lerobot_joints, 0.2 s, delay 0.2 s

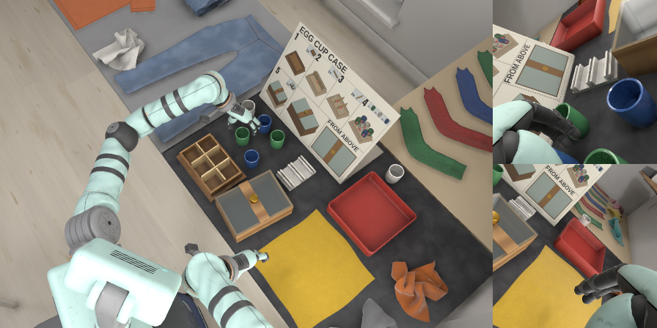R joints 150 44 -96 129 -118 89 -90, 405 9 198, 0 0 -100, 100 0 0, 81, tips 13 -10 103, 18 89 104, 3 90 105. L joints 50 70 -10 79 116 -91 -5, 608 413 85, 0 0 -100, -77 64 0, 62, tips 12 -2 105, 18 -77 106, 3 -77 106. Torso joints 119. Base. Camera 312 -190 1228, 20 39 -90, 89 -46 0
{"right_j1.pos": 149.7, "right_j2.pos": 44.5, "right_j3.pos": -95.7, "right_j4.pos": 129.2, "right_j5.pos": -118.2, "right_j6.pos": 89.5, "right_j7.pos": -90.1, "right_grip.pos": 100, "right_thumb_x.pos": 12.6, "right_thumb_y.pos": -10.4, "right_thumb_z.pos": 103.3, "right_index_x.pos": 17.8, "right_index_y.pos": 89.0, "right_index_z.pos": 104.3, "right_middle_x.pos": 3.4, "right_middle_y.pos": 89.6, "right_middle_z.pos": 105.3, "left_j1.pos": 50.2, "left_j2.pos": 70.1, "left_j3.pos": -9.8, "left_j4.pos": 79.4, "left_j5.pos": 115.9, "left_j6.pos": -90.7, "left_j7.pos": -4.5, "left_grip.pos": 77, "left_thumb_x.pos": 12.5, "left_thumb_y.pos": -2.3, "left_thumb_z.pos": 104.6, "left_index_x.pos": 18.1, "left_index_y.pos": -76.7, "left_index_z.pos": 105.9, "left_middle_x.pos": 3.1, "left_middle_y.pos": -76.6, "left_middle_z.pos": 105.6, "t1.pos": 118.9, "forward.pos": 0.0, "left.pos": 0.0, "turn_left.pos": 0.0}

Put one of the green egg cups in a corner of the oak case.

{"right_j1.pos": 149.7, "right_j2.pos": 44.5, "right_j3.pos": -95.7, "right_j4.pos": 129.2, "right_j5.pos": -118.2, "right_j6.pos": 89.5, "right_j7.pos": -90.1, "right_grip.pos": 100, "right_thumb_x.pos": 12.6, "right_thumb_y.pos": -10.3, "right_thumb_z.pos": 103.3, "right_index_x.pos": 17.8, "right_index_y.pos": 89.0, "right_index_z.pos": 104.3, "right_middle_x.pos": 3.4, "right_middle_y.pos": 89.6, "right_middle_z.pos": 105.3, "left_j1.pos": 49.7, "left_j2.pos": 69.8, "left_j3.pos": -9.8, "left_j4.pos": 79.4, "left_j5.pos": 115.5, "left_j6.pos": -90.4, "left_j7.pos": -4.7, "left_grip.pos": 78, "left_thumb_x.pos": 12.5, "left_thumb_y.pos": -1.9, "left_thumb_z.pos": 104.6, "left_index_x.pos": 18.1, "left_index_y.pos": -77.0, "left_index_z.pos": 105.9, "left_middle_x.pos": 3.1, "left_middle_y.pos": -76.9, "left_middle_z.pos": 105.6, "t1.pos": 118.9, "forward.pos": 0.0, "left.pos": 0.0, "turn_left.pos": 0.0}
